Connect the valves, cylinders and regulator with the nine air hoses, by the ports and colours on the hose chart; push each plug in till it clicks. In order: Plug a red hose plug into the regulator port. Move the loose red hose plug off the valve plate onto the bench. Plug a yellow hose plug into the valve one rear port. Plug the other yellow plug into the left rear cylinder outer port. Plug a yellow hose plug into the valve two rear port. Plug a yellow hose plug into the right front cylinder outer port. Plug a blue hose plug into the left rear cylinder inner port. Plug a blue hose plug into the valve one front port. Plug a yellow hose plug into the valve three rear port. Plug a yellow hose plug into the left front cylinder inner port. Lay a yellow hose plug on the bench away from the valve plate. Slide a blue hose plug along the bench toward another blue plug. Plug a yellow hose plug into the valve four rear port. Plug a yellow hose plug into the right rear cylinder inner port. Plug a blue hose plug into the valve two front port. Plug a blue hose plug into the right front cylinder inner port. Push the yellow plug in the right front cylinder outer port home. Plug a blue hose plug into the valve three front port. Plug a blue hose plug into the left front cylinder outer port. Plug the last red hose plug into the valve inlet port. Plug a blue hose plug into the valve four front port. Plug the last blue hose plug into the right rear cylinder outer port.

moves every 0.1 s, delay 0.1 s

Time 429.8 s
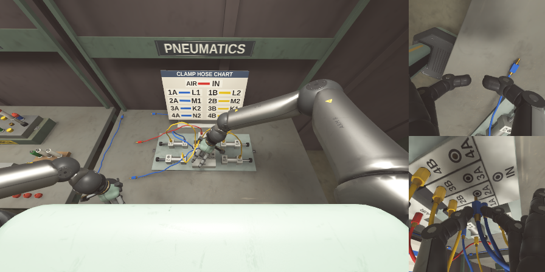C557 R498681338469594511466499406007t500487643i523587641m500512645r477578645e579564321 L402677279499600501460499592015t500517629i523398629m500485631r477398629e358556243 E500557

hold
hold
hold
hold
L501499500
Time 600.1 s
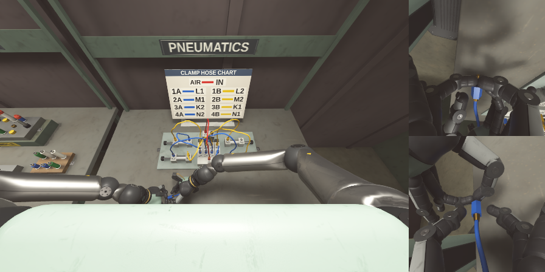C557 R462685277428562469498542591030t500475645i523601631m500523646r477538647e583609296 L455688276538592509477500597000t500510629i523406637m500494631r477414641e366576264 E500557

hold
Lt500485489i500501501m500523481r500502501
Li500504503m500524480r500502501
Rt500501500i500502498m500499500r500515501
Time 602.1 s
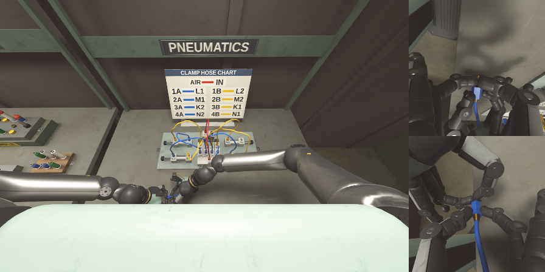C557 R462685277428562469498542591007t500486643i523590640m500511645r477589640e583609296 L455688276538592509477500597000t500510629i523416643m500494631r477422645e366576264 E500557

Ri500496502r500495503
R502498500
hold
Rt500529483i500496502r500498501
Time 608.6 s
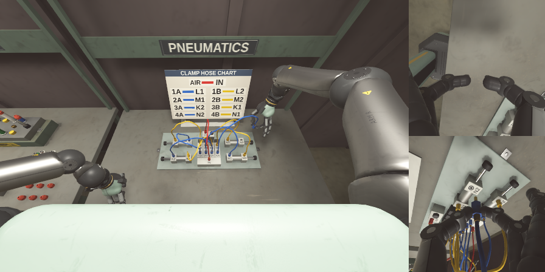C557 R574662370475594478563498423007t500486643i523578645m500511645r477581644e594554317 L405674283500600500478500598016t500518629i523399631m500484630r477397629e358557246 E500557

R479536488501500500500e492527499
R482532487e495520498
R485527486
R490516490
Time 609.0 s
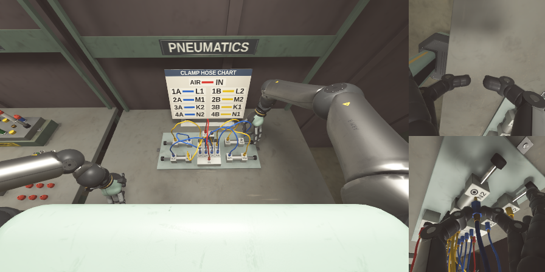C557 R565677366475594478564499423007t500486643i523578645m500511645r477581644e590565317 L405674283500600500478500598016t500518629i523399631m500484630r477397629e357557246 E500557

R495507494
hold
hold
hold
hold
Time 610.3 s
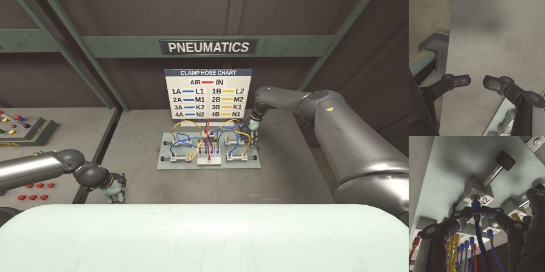C557 R563684365477594477564496423007t500486643i523578645m500511645r477581644e584571318 L405674283500600500478500598016t500518629i523399631m500484630r477397629e357557246 E500557

R500503498
hold
hold
hold
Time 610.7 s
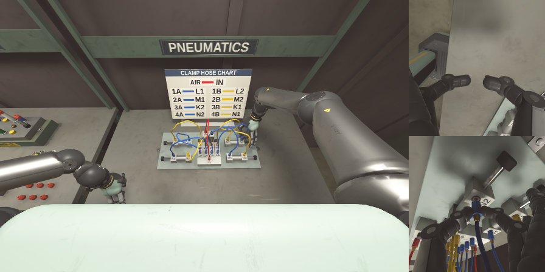C557 R563684365477594477564496423007t500486643i523578645m500511645r477581644e583572318 L405674284500600500478500598016t500518629i523399631m500484630r477397629e358557247 E500557

R501505498
R501508498
R500510497
R500509497
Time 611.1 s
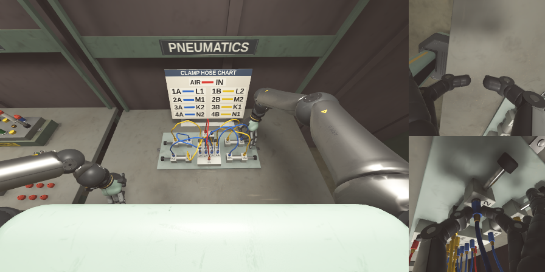C557 R563686365477594477564496423007t500486643i523578645m500511645r477581644e582573318 L405674284500600500478500598016t500518629i523399631m500484630r477397629e358557247 E500557

R500512496
R500514496
hold
hold
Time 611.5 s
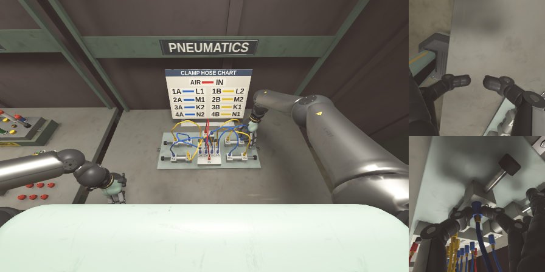C557 R563688366477595477564497423007t500487642i523578645m500512645r477581644e581575319 L405674284500600500478500598016t500518629i523399631m500484630r477397629e358558248 E500557

hold
R501506497t500524487m500462476
R500503497t500510496m500482493
R500502497t500499500m500499500
Rm500499500
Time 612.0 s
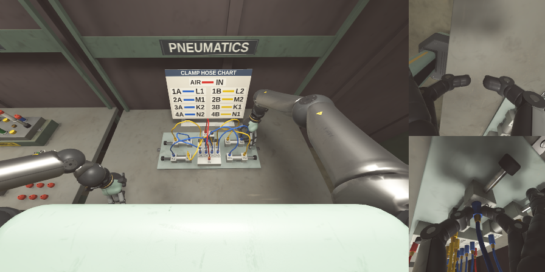C557 R563687366477595477564496423008t500487643i523578645m500512645r477581644e581574318 L405674284500600500478500598016t500518629i523399631m500484630r477397629e358558248 E500557

Rm500500499
R501501497t500499500m500500499
R504496500t500498500m500501500
R508491503t500493500i500506497m500506500r500505497
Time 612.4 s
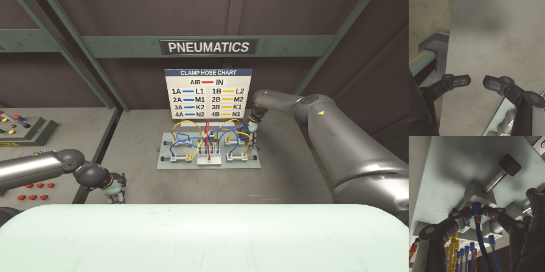C557 R563688365477595477564496423012t500485643i523578645m500514645r477581644e581574318 L405674283500600500478500598016t500518629i523399631m500484630r477397629e358557246 E500557

R514489507t500491501i500515492m500508501r500512493
R520489509i500517490r500513492
R530486506t500496501i500516490m500504501r500512492
R539483500t500499501i500511492r500509493
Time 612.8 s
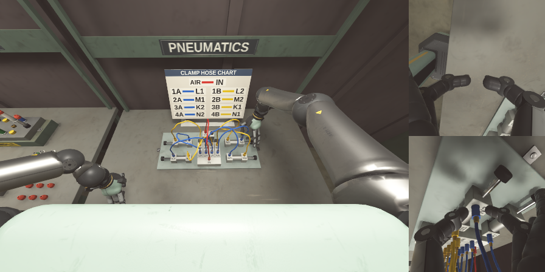C557 R568684368477594477564496423026t500477644i523590639m500521646r477591639e580574318 L405674283500600500478500598016t500518629i523399631m500484630r477397629e358557246 E500557

R546482492i500507494r500508494
R548482483t500500501i500504496r500506495
R546482474e545482486
R542481468e549483480
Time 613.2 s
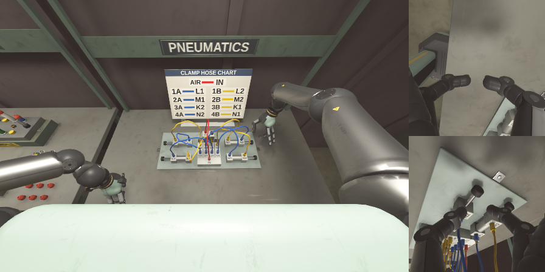C557 R587677366477595477564496423029t500476645i523601631m500522646r477601631e592567316 L405674283500600500478500598016t500518629i523399631m500484630r477397629e358557246 E500557

R539480464
R535481465
R521489478
R506496492
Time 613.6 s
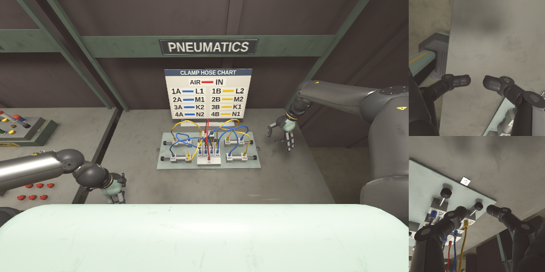C557 R604669353477595477564497423029t500476645i523602629m500522646r477602630e614558305 L405673283500600500478500598016t500518629i523399631m500484630r477397629e357557246 E500557

hold
hold
hold
hold
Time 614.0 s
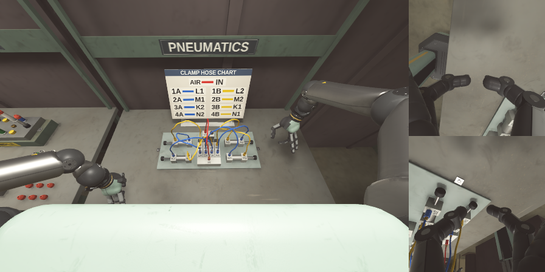C557 R605668351477594476564496423029t500476645i523602629m500522646r477602630e616557304 L405673284500600500478500598016t500518629i523399631m500484630r477397629e357557246 E500557

R501499497
hold
hold
hold
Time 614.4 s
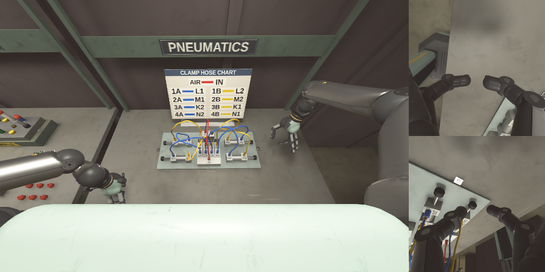C557 R605668351477594476564496423029t500476645i523602629m500522646r477602630e616557304 L405673284500600500478500598016t500518629i523399631m500484630r477397629e357557247 E500557

hold
hold
hold
hold
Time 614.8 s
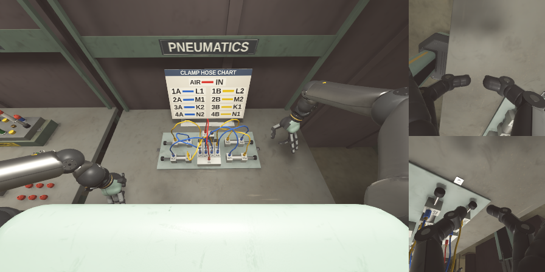C557 R605668351477594476564496423029t500476645i523602629m500522646r477602630e616557304 L405673283500600500478500598016t500518629i523399631m500484630r477397629e357557246 E500557

hold
hold
hold
hold
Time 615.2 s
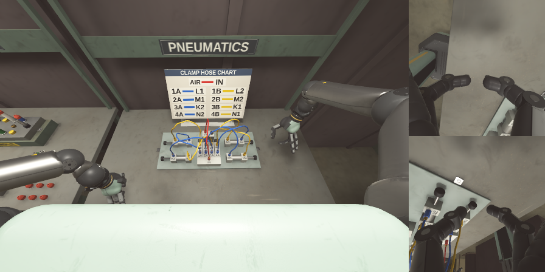C557 R605668351477594476564496423029t500476645i523602629m500522646r477602630e616557304 L405673283500600500478500598016t500518629i523399631m500484630r477397629e357557246 E500557

hold
hold
hold
hold
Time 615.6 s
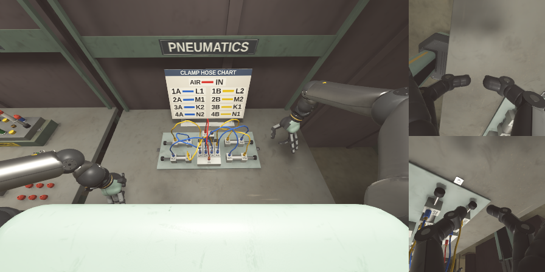C557 R605668351477594476564496423029t500476645i523602629m500522646r477602630e616557304 L405673283500600500478500598016t500518629i523399631m500484630r477397629e357557246 E500557

done
